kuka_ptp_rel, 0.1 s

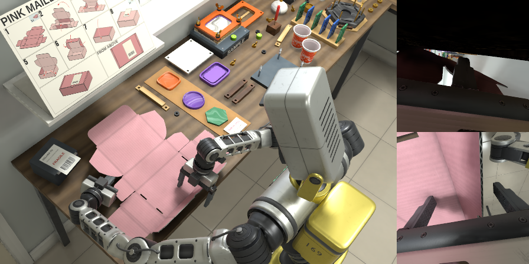R joints 41 11 -64 102 50 -93 159, 346 56 20, -4 28 -96, -100 -7 2, 107. L joints 50 32 -56 38 137 -65 71, 590 201 24, 31 -88 -36, 95 30 10, 0. Torso joints 370. Base. Camera -56 622 1303, 35 -48 -80, -74 -67 8

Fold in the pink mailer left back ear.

R: PTP_REL {A1 0.00, A2 0.03, A3 0.00, A4 0.09, A5 0.00, A6 -0.03, A7 0.04}
R: GRIP(107.6)
L: PTP_REL {A1 -0.05, A2 0.12, A3 -0.01, A4 0.28, A5 -0.01, A6 0.12, A7 0.11}
